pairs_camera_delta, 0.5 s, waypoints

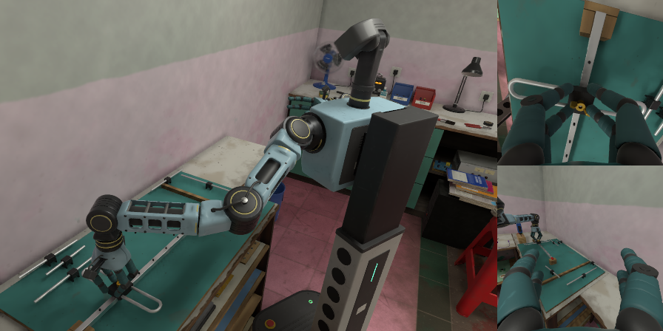R 200 -224 1386, -92 18 -35, -39 -56 73, 112, tips 19 -66 131, 19 66 131, -19 66 131, -19 -66 131. L -336 301 872, -8 88 47, -96 -19 18, 18, tips 19 17 131, 19 -17 131, -19 -17 131, -19 17 131. Base. Camera 804, 9 -88 -47

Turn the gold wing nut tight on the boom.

R: position x=+0 y=+0 z=+0 rotation rx=+0.0 ry=+0.0 rz=+0.1 | L: position x=-14 y=-9 z=+14 rotation rx=-6.5 ry=+65.2 rz=+35.2 grip=-1 middle middle_x=+0 middle_y=+1 middle_z=+0 ring ring_x=+0 ring_y=-1 ring_z=+0 | base forward=+0 left=+0 turn_left=+0.0
